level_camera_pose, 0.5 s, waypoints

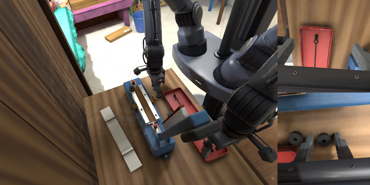R 23 651 577, 0 100 -1, -36 1 93, 39. L 207 534 207, 0 100 0, -94 0 -35, 110. Base. Camera 666, -8 76 64, 99 10 0
R506663394500600499464501593039 L552633302500600500406500465110 B500500500

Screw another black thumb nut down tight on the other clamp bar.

R506663394500600501464500593012 L552633302500600500407500464110
